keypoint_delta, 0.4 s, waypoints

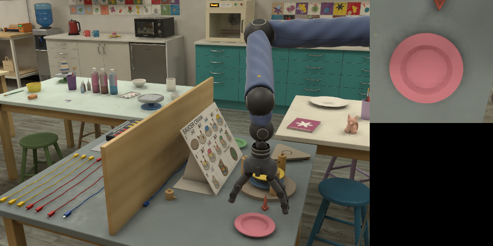R 237 688 1112, 1 100 0, 94 -1 -35, 152, tips 0 -92 177, 15 90 178, -15 90 178. Base. Camera 786, -1 34 94, 100 2 0

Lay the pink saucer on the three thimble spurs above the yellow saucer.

R496515493497499499497501499t500500500i500500500m500500500 B500500500
